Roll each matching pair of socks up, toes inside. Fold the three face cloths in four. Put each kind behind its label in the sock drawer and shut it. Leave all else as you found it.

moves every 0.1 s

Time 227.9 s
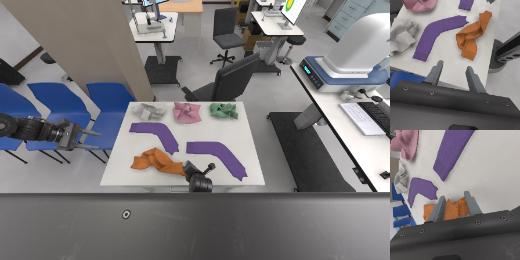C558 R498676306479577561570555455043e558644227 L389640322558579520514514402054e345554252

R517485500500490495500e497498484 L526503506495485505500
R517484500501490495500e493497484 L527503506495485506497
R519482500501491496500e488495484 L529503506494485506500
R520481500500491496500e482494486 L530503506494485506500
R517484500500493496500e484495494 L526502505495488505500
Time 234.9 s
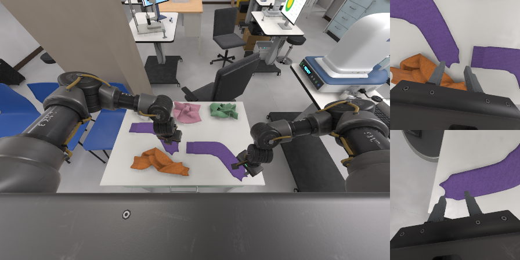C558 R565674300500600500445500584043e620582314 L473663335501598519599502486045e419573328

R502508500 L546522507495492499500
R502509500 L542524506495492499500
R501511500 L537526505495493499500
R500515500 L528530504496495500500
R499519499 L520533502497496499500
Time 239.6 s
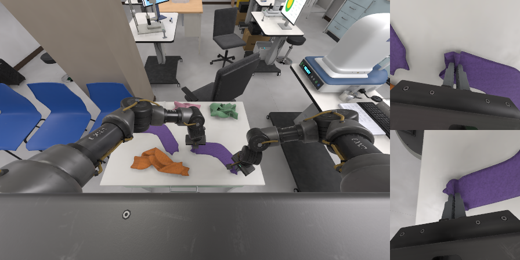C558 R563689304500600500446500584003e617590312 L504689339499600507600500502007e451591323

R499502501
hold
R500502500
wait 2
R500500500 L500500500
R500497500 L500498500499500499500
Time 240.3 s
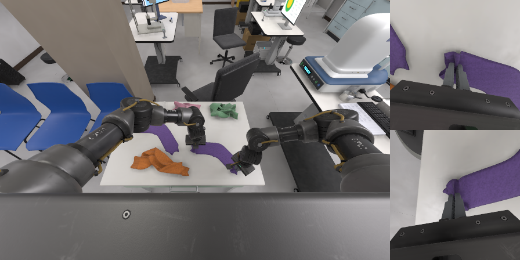C558 R563689304500600500446500584003e617590312 L504688338500600507600500502007e451591323

R500493501501500501500 L500494502
R500488502502500502500 L500489503501500500495
R501485504 L501485504
R502483504502500501500 L502483504
R502481506502500501500 L502482506501500500500
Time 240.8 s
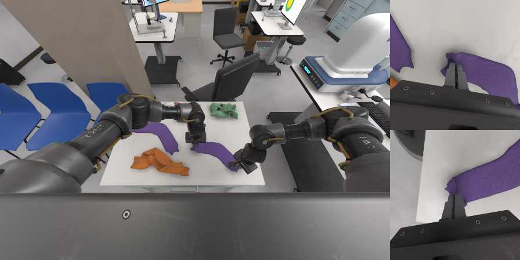C558 R564682306498600503446496584003e620586312 L504682340500600508600500502003e450588325

R502480507502500502500 L502480507
R502477508502500502500 L503477508501500500500
R503477508502500501500 L503476508501500500500
R502479508502500501500 L503479507
R502484506 L502484506
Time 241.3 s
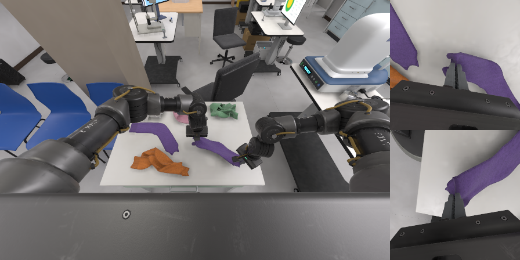C558 R565672310495600507446492584003e624579312 L505672344500600510600500502003e450582327

R501491503 L500491504
R501496502501500500500 L500496502
hold
R500500500
hold
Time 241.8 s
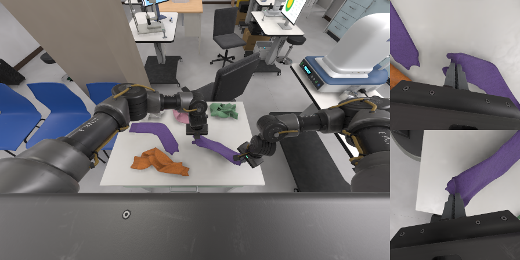C558 R565670310495600507446491584003e625577312 L505670344500600510600500502003e450580328

hold
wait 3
R498493505 L498492505501500500500e499491503
R495484512501500501500 L495484511502500500500
R491473520503500502500 L491473520503500500500
R487467525503500502500e493473513 L487468524503500500500
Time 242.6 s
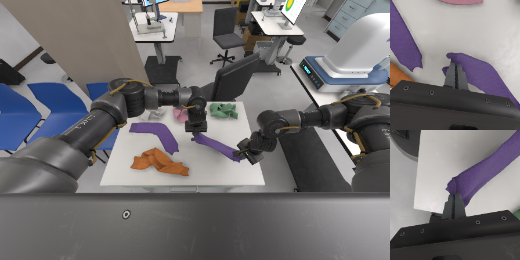C558 R563665314494599509446489584003e624573314 L504665348500599512600500501003e448575329

R484468526503499502500e490474514 L485467527504500500500
R483474526503499502500e488480512 L483473525504500500500
R481484525504500502500e487489511 L481484524504500501500
R480492524504500502500 L480492523504500501500
R476497522504500502500 L477497523505500500500
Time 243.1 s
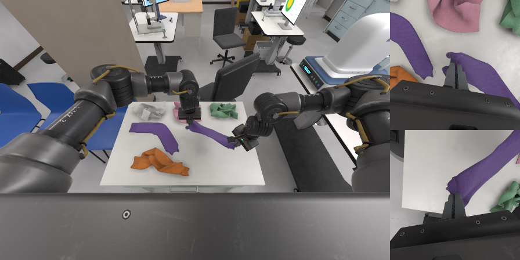C558 R554654327490598515446482582003e618565320 L495653361499598518600500501003e441567332

R473499521503500502500 L473498521505500500500
R468499520503500502500 L468499520504500500500
R465499519503500502500 L466499519504500500500
R463499518504500502500 L463499518504500500500
R461499518504500502500 L461499518505500500500e467495497
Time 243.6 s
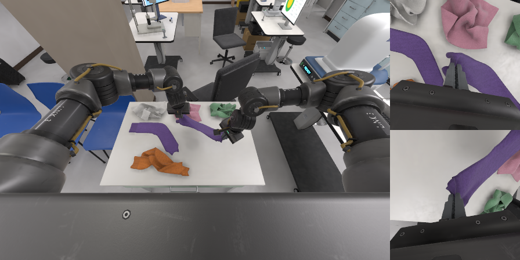C558 R539653337487597520447477582003e605566326 L480653371499597526600500501003e427566331

R460499517504500502500 L459499517504500500500e467494496
R458499517503500502500 L458499517504500500500
R457499516503500502500e463499511 L457499516504500500500
R456499516503500502500 L456499516504500500500
R456499516504500502500 L455499516504500500500
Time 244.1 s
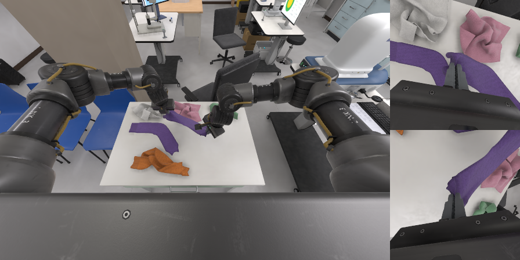C558 R518653345484596524448471580003e586567332 L459652379499595532600501501003e410564327

R456499515504500502500 L456499516505499499500
R456499515504500503500 L457499516505500500500
R457499516503500503500 L457499516505500500500e471496488
R459499516503500502500 L459499515504500500500
R460499516503500502500 L459499515504500500500
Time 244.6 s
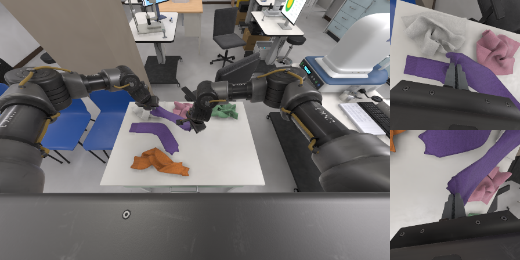C558 R496653353481594529449465579003e568569333 L437652387499592539600500502003e396563322

R460501515503500502500 L461501515504500500500
R461503515503500502500 L461503515504500500500
R461506514504500502500 L461506515504500500500
R464508514e465504493 L463507514504500500500e486503491
R469507512503500502500e468504493 L469507511504500500500
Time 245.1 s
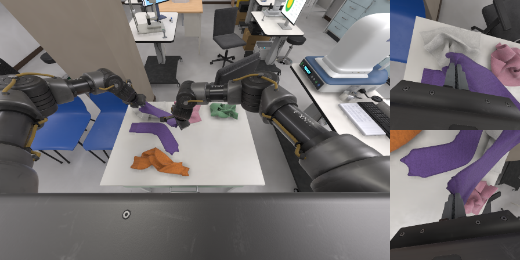C558 R477655360478592533450460577003e550571331 L417654394499589545600500502003e387565316

R477505509e477503494 L478505508503500500500
R488503504 L487503504
hold
hold
hold
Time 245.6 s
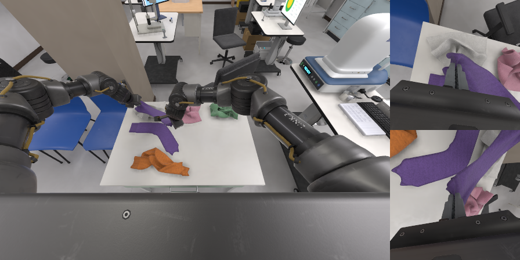C558 R470656362477591535451458576003e544572329 L411656396499588547600500502003e385565315

hold
L500500500
R500500499 L500500499
R499502496 L499502496
R498505491 L498505491499500500500
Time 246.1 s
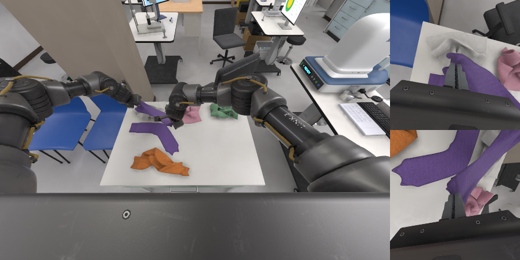C558 R470657362477591535451458576003e544572329 L411656395499588547600500502003e385566314

R496509486501500500500 L496510486498500500500
R495511483 L495513483497500500500
R495514482 L494516482496500500500
R495516482 L495517483496500500500
R496516484 L496517485496500500500
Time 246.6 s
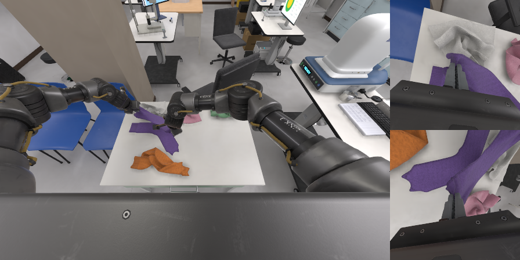C558 R468663354477591536451458576003e542577327 L409662388499590543600500502003e382568312

R496517486 L496518486496500500500
R496519487499500499500 L496519487496500500500
R496520489498500499500 L496520489495500500500
R497521490498500499500 L497521490494500500500
R497522491498500499500 L497522490494500500500e509508504
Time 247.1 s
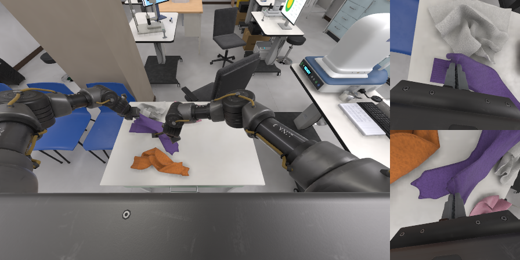C558 R467672348478592534450460577003e539584324 L407672382499594535600500502003e383573311

R497522490497500498500 L498522490494500500500
R497521489497500498500 L497522489494500500500
R497521488496500498500 L496521488493500500500
R497521489496500498500 L496520489493500500500
R497516491497500498500 L497517491494500500500
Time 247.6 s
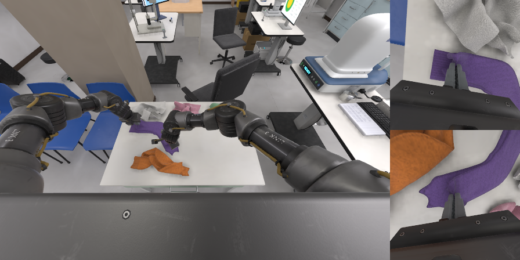C558 R465683342482594528449467579003e534590319 L406683377500597525600500501003e388578313

R498512493498500498500 L499513494496500500500
L499507496
R500502498
hold
hold
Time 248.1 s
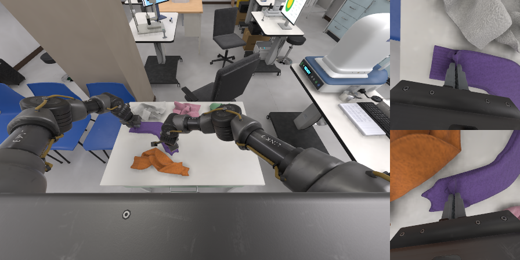C558 R464686341483595526448469580003e531592317 L405687375500598521600500501003e390581313

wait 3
R500501500 L500501500
R500502500500500500510 L500502500500500500510
R500502499500500500504 L500503500500500500504
R501500499500500500509 L500501500500500500508
R501499498 L499500500
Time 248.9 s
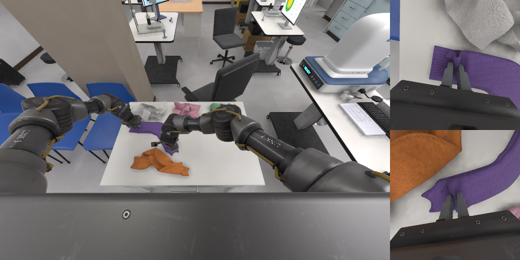C558 R464687340483595526448469580005e531592316 L405687375500598521600500502005e390581313

R501499498500500500514 L498500500500500500514
R502499497e501498502 L497500500
R502499497500500500507e502497503 L497500499500500500507
R502498497 L496499500
R502498497500500500507 L496500500500500500507
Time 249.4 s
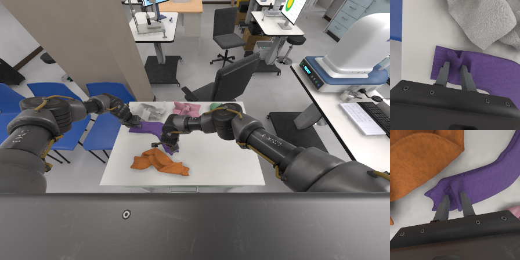C558 R465686339483595526448469580026e532591317 L403687375500598521600500501026e389581313

R503498497 L495500500
R503498496500500500507 L495500499500500500507
R503498495 L494500500
R503499495500500500508 L494500500500500500508
R504499494 L493500500
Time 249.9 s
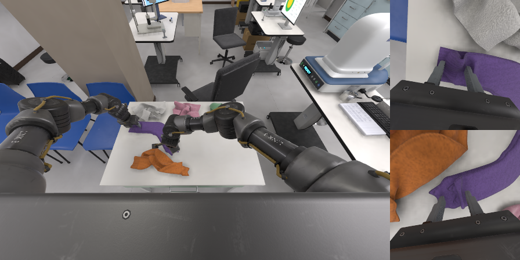C558 R466685337483595526448469580047e534591318 L401687375500598521600500501047e389581313

R504499494 L493499500
hold
R501499499
hold
hold
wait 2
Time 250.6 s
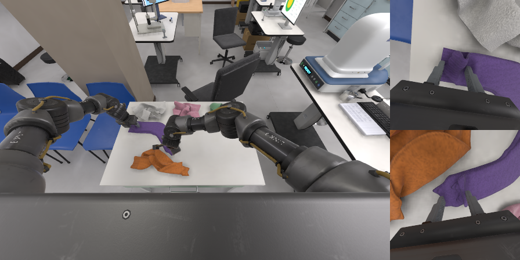C558 R468685336483595526448469580048e535591319 L399687375500598521600500502048e388581312

R501489500 L500490500
R502480500499500500505 L501480499500500500505e491483500
R506477501497499502500 L502474498501504500500
R513483502495499503509 L507475495502509500510
R524489507492498504500 L515478491502513500500
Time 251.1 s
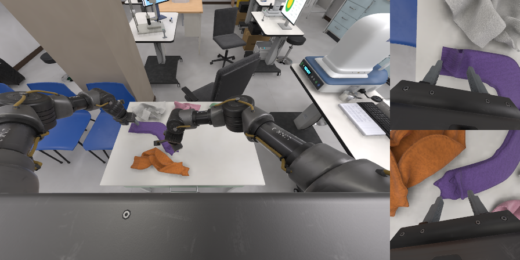C558 R471677336481596522448471581057e540587323 L401677374502597523600500494058e383574311

R533493511490498505505 L525481486503515499504
R541495517489498506500 L534485481503516499500
R545496519489498507505 L540487476503517499505
R544497519489497506500e548493507 L544489474503517499500e494492497
R539498519489497506504e538493505 L545492473503517499504e498494499
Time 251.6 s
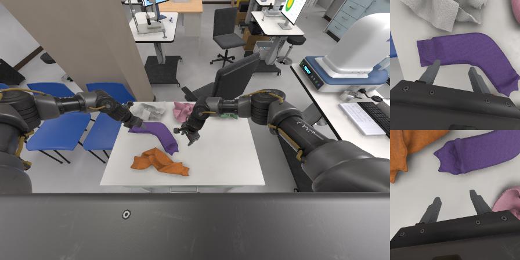C558 R491675345471596503447481583071e564585328 L419670363510596527594500466071e377569308

R528499516490498505500e523494502 L543496474503517499500e500498502
R518500514490499505505 L541499475503516499500
R511501512491499504500 L543501474503516499500
R508502511493499503504 L547502472503516500504
R507503510493499503500 L551503470503516500500e518508512
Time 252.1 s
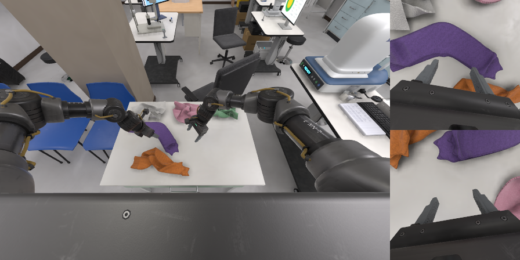C558 R499675352464593488446490584080e570583329 L441670350518594528581502442075e380570309

R506504510493500503504 L551504471502515500500
R505505510493500503500 L550506472502515500500
R504505509494500503504 L546507473502515500504
R503505508494499503500 L538509477503516500500
R502505507494499503500 L530511482503515499500e517512506
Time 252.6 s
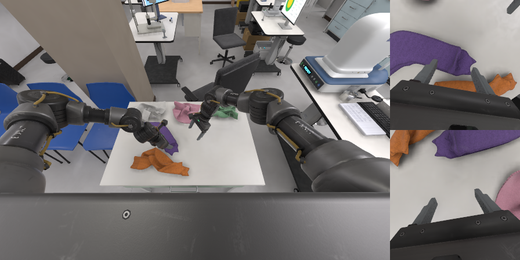C558 R501678356460589477446497584088e563584328 L463674338524593527563506423079e390577315

R501506506494500503500 L518516489502512499500e511512502
R500505507495500503500 L509521495502509500500
R500504506497500503500 L503525498501505500500
R499502505499500502500 L500525499
L499517499
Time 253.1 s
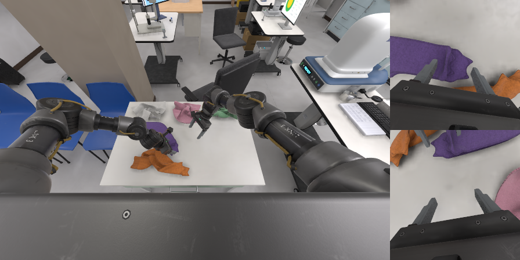C558 R501679359456585471446500584088e551587326 L467684336527593526555507416079e395584315

hold
hold
hold
hold
L500501500
L500503500
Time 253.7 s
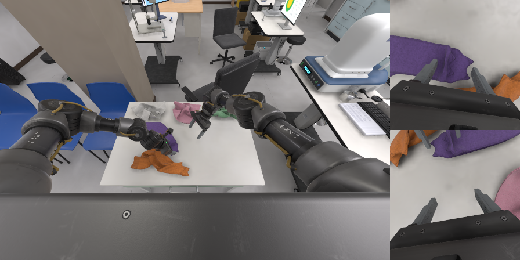C558 R501680359456585472446500584088e550587326 L467685336528593526555507417079e395585314

L501505500
L500505500
L500506500
L500506500
L500506500
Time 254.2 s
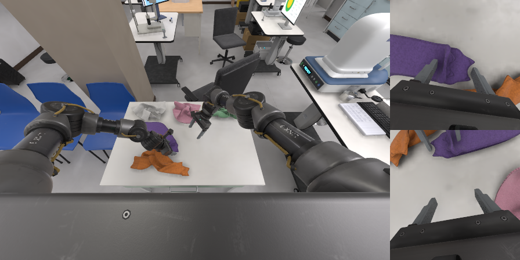C558 R501679359456585472446500584088e550587326 L467688336528593526555507416079e395587314

L500500500
hold
hold
hold
hold
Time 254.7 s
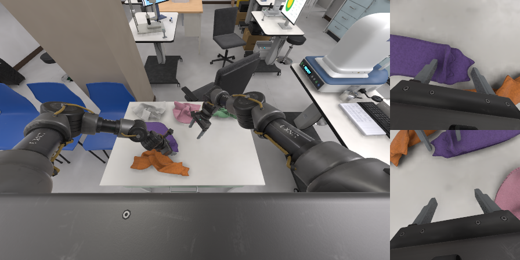C558 R501680359456585472446500584088e550587326 L467688336528593526555507416079e395587314

hold
hold
L501501500
L500501500500501500493
L499501502501501501500
L498501504502500501486
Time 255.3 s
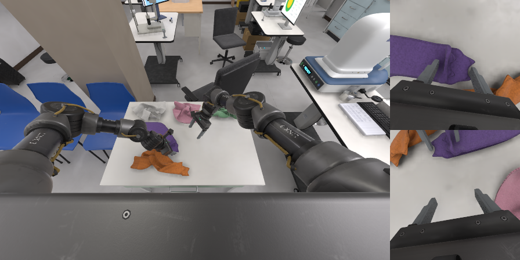C558 R501679359456585472446500584088e550587326 L467688336528593526554507416073e395587314

L497501506502500501500
L497501506502500501492
L496501507
L496501507502500501491
L496501507502500501500
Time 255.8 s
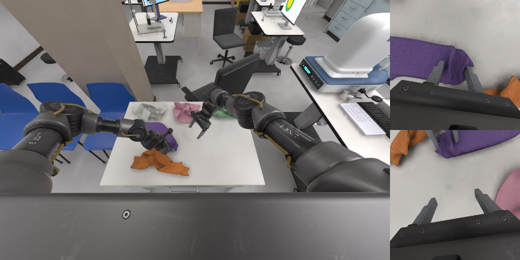C558 R501679359456585472446500584088e550587326 L466688338527592528554510416048e395587314

L497501506502500502491
L496501506502499502500
L497500505502499501491
L497500506502500501500
L497500505502500501492
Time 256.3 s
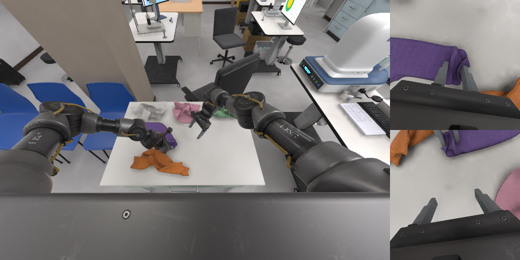C558 R501680359456585472446500584088e550587326 L464688340525592530554513417031e395587314

L497500505502500501500
L498500503502500501492
L498499504
L498499504501500501485
L497499505502500501500
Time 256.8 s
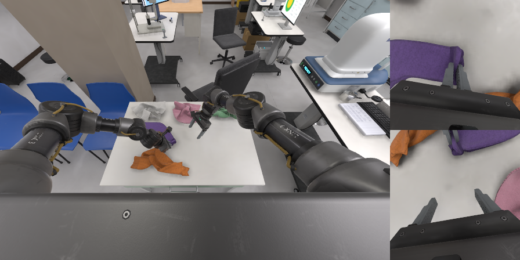C558 R501679359456585472446500584088e550587326 L463687343523592533553516417006e394586314

L498500504
hold
L500501501
hold
hold
L500501500
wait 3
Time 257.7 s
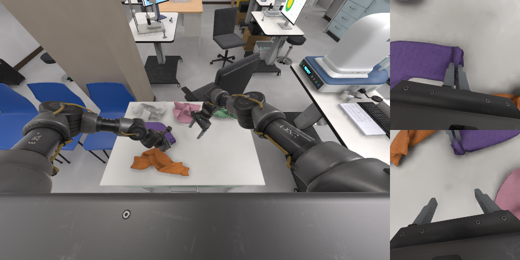C558 R501679359456585472446500584088e550587326 L463688344523591534553518417006e394587314

L499496501498500499500
L499491501495500497500
L498485502491499495500
L497483502489499493500
L496485504488500492500
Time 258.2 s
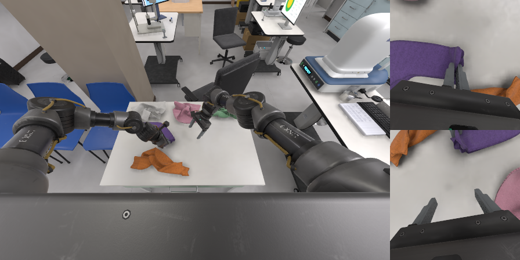C558 R501680359456585472446500584088e550587326 L462683344528593525554506416006e392582314

L496489505487500492500
L496492506487500492500
L496495507487500492500
L495496508487500492500
L496495509488500492500
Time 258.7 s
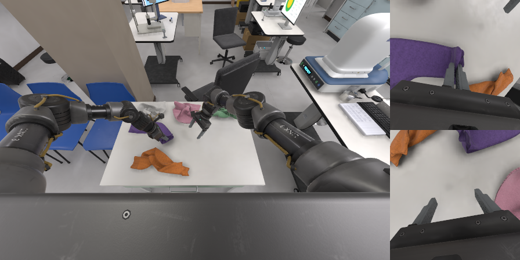C558 R501680359456585472446500584088e550587326 L459679348542591503553478418006e390579314

L495496509488500492500
L495497509488500492500
L494499509487500492500
L494501509487500493500
L494504510487500492500
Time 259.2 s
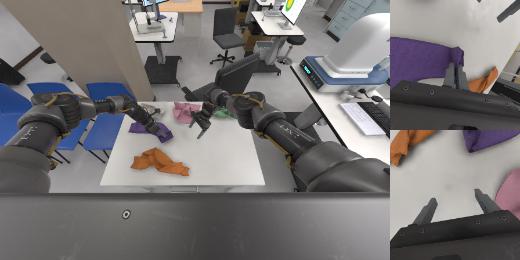C558 R501680359456585472446500584088e550587326 L456678352554583484548454425006e395580317

L494506510488500492500
L493509510488500492500
L493510510488499493500
L494510510490499494500e550525505
L497506508493500496500e543524500
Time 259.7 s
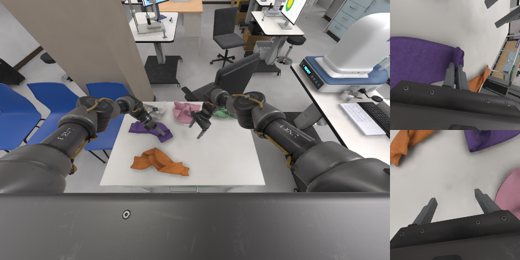C558 R501680359456585472446500584088e550587326 L453683357564571470542435436006e416589321

L499502504496501498500
hold
hold
hold
hold
